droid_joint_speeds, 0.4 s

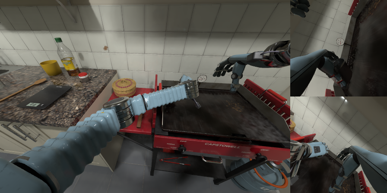R joints 50 73 -4 116 63 -90 38, 560 -290 1080, 0 0 -100, 100 0 0, 108, tips 16 23 126, 25 155 127, 7 155 127, -11 156 122, -28 156 103. L joints 80 7 -56 67 6 -66 32, 705 -167 926, 41 36 -84, -83 54 -17, 78, tips 16 -43 129, 25 -137 127, 7 -137 127, -11 -131 122, -27 -134 106. Torso joints 320. Camera 155 9 1288, 78 9 -63, 11 -99 0

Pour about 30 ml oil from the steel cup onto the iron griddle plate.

[0.00, 0.00, 0.00, 0.00, 0.00, 0.00, 0.00, 0.00, 0.000, 0.000, 0.000, 0.000, 0.000, 0.000, 0.000, 0.000, 0.000, 0.000, 0.000, 0.000, 0.000, 0.000, 0.000, 0.12, -0.08, -0.18, -0.10, -0.12, -0.13, -0.11, 0.42, 0.000, 0.000, 0.000, 0.000, 0.000, 0.000, 0.000, 0.000, 0.000, 0.000, 0.000, 0.000, 0.000, 0.000, 0.000, 0.000]
